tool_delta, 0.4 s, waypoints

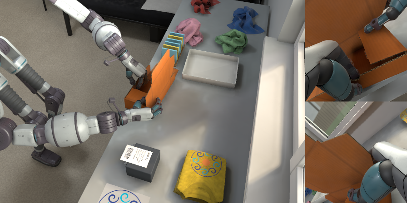R 0 1014 896, 41 21 89, 91 1 -42, 26, tips 23 35 153, 30 81 154, 6 82 154. L -79 1056 1037, 1 100 -1, -95 1 33, 0, tips 21 -44 152, 29 -62 154, 6 -65 154. Base. Camera 1830, 0 75 66, 100 0 0

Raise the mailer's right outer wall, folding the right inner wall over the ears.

R498500500500500500499t499499500i500499500m500499500 L500500497500500500502t501502500i500498500m500497500 B500500500
